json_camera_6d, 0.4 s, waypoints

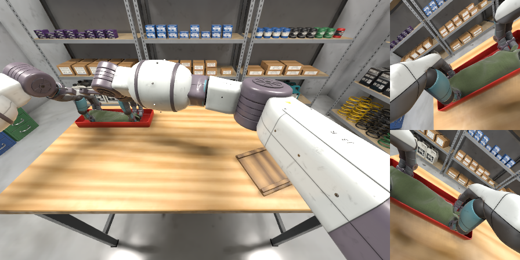R -285 -65 656, 0 74 67, -1 -67 74, 27, tips 22 35 153, 30 82 154, 6 82 154. L -480 -68 655, 0 74 68, 0 68 -74, 28, tips 21 -34 153, 30 -82 154, 6 -82 154. Base. Head 0 42. Camera 429, 0 -74 -67
{"right": {"position": [-0.285, -0.065, 0.656], "rotation": [-1.000, 0.002, -0.009, -0.008, -0.669, 0.743], "gripper": 0.027, "thumb": [0.022, 0.035, 0.153], "index": [0.030, 0.082, 0.154], "middle": [0.006, 0.082, 0.154]}, "left": {"position": [-0.480, -0.068, 0.655], "rotation": [1.000, 0.002, 0.003, 0.001, 0.678, -0.735], "gripper": 0.028, "thumb": [0.021, -0.034, 0.153], "index": [0.030, -0.082, 0.154], "middle": [0.006, -0.082, 0.154]}, "base": [0.000, 0.000, 0.000], "head": [0.002, 0.736]}

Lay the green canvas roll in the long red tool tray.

{"right": {"position": [-0.276, -0.078, 0.645], "rotation": [-1.000, 0.002, -0.009, -0.008, -0.670, 0.743], "gripper": 0.028, "thumb": [0.021, 0.034, 0.153], "index": [0.030, 0.082, 0.154], "middle": [0.006, 0.082, 0.155]}, "left": {"position": [-0.489, -0.081, 0.645], "rotation": [1.000, 0.002, 0.003, 0.001, 0.678, -0.735], "gripper": 0.028, "thumb": [0.021, -0.034, 0.154], "index": [0.030, -0.083, 0.155], "middle": [0.006, -0.082, 0.154]}, "base": [0.000, 0.000, 0.000], "head": [0.001, 0.736]}
